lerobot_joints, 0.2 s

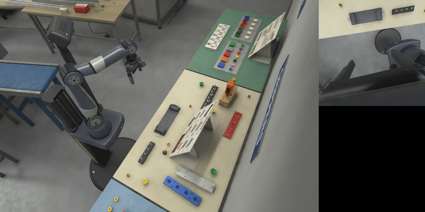R joints -53 8 76 0 96 53, 275 291 429, 0 0 -100, 0 -100 0, 110. Torso joints 577. Base. Camera 815 -492 1356, -27 52 -81, 93 35 -9
{"j1.pos": -53.5, "j2.pos": 8.1, "j3.pos": 75.5, "j4.pos": 0.0, "j5.pos": 96.4, "j6.pos": 53.5, "grip.pos": 100, "t1.pos": 576.5, "forward.pos": 0.0, "left.pos": 0.0, "turn_left.pos": 0.0}

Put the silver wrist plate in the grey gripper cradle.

{"j1.pos": -53.4, "j2.pos": 7.8, "j3.pos": 75.8, "j4.pos": 0.0, "j5.pos": 96.4, "j6.pos": 53.4, "grip.pos": 100, "t1.pos": 576.5, "forward.pos": 22.2, "left.pos": 17.0, "turn_left.pos": 0.1}
